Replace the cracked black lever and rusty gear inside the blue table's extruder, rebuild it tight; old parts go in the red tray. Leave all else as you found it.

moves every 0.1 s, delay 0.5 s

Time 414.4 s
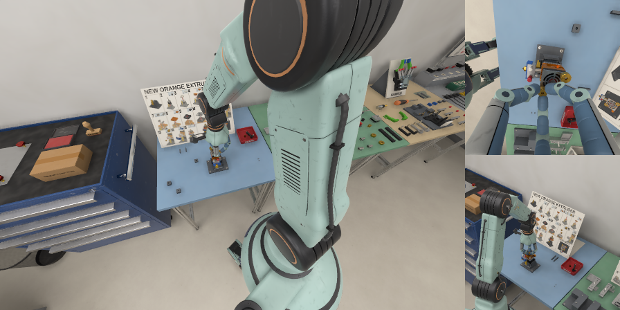C554 R484635347500600500531500595011t500487646i512506646m489507646e517511293

R500500500500555500500
R500499500500555500500
R500499500500554501500
R500500500500555501500
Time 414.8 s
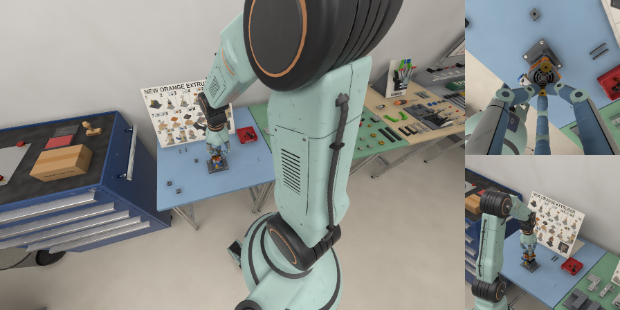C554 R484635347500600500591500541011t500487646i512507646m489507646e517511294

R500499500500540500500
R500499500500518500500
Rt500505498i493498497m506495497
Rt500504498i495499497m505496497
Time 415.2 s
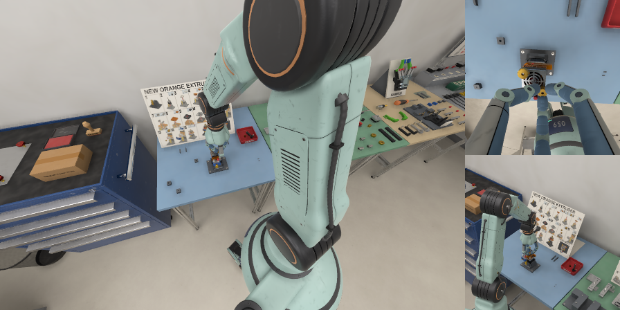C554 R484635347499600500587500451011t500487646i511507646m488507646e517511294

hold
Ri495498498
Rt500502499i497499499m503498499
Rt500499500i500500501m499500500
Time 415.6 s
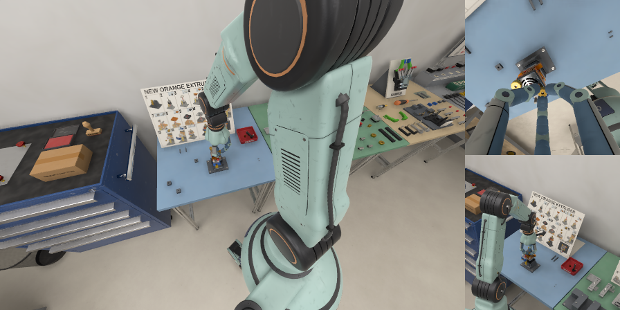C554 R484635347499600500571500430011t500487646i511507646m488507646e517511293

Rt500498500i502501500m498501500
Rt500496500i503502500m496502500
Rt500496500i503502499
Rt500496500m498501500
Ri502501500
Rm499500500
R500500500500486499500
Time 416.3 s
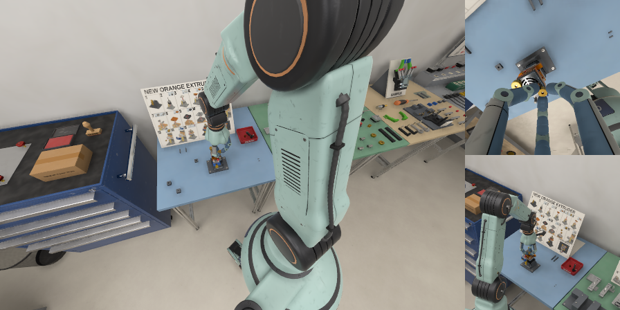C554 R484635347499600500572500430015t500485646i513508646m486508646e517511293

R500500500500465499500m499501501
R500500500500453500500
R500500500500449500500
R500499500500449500500
R500499500500448500500
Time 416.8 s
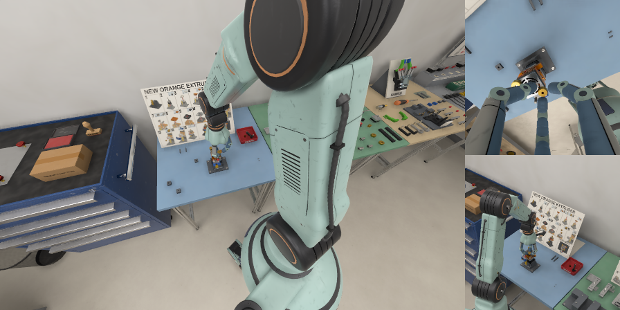C554 R484635347500600500574500432022t500481646i516510646m484509646e517511293

R500500500500448500500
R500500500500449499500
R500500500500448499500
R500500500500449500500
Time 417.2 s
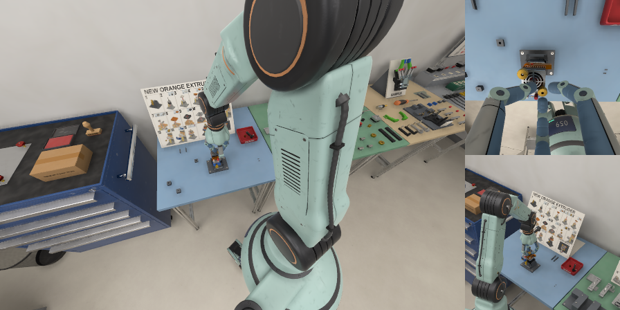C554 R484634347500600500600500506023t500481646i516510646m483510647e517511293

R500500500500448500500
R500500500500448500500
R500500500500448500500
R500500500500448499500
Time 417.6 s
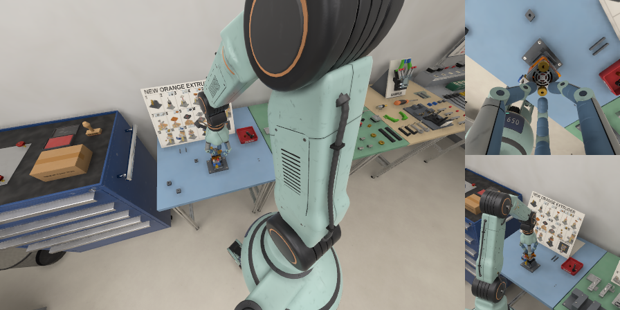C554 R484634347500600500573500568023t500481646i516510646m483510647e517511293

R500500500500449499500
R500500500500448500500
R500500500500448500500
R500500500500449499500
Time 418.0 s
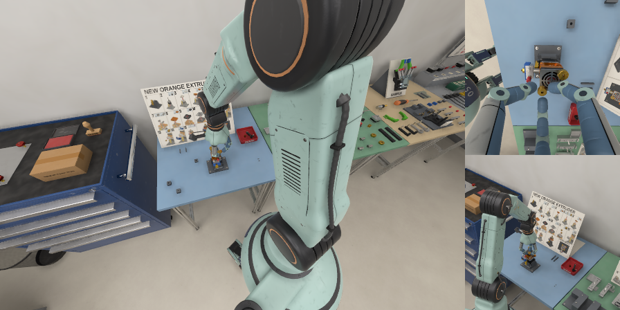C554 R484634347500600500504500600023t500481646i516510646m483510647e518511293

R500500500500448499500
R500500500500448500500
R500500500500449500500
R500500500500448499500
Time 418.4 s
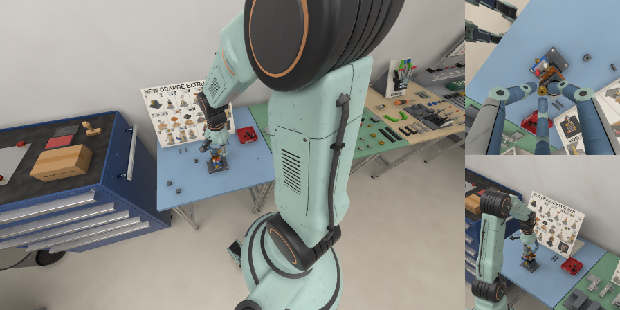C554 R484634347500600500425500566023t500481646i516510646m483510647e518511293

R500500500500448499500
R500500500500448500500
R500500500500448500500
R500500500500449500500
